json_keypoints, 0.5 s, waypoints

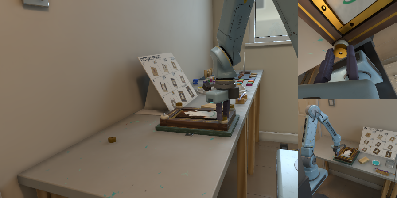R 339 -137 66, 1 0 -100, -42 -91 -1, 26. Base. Camera 203 691 304, 44 -87 -20, -90 -43 -7
{"arm": {"points": [337.8, -137.4, 185.7, 348.3, -116.4, 65.8, 329.2, -157.8, 65.6]}, "base": [0.0, 0.0, 0.000]}

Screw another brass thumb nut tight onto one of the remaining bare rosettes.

{"arm": {"points": [337.0, -137.1, 189.9, 350.9, -109.4, 70.1, 325.1, -164.2, 69.7]}, "base": [0.0, -0.2, 0.000]}
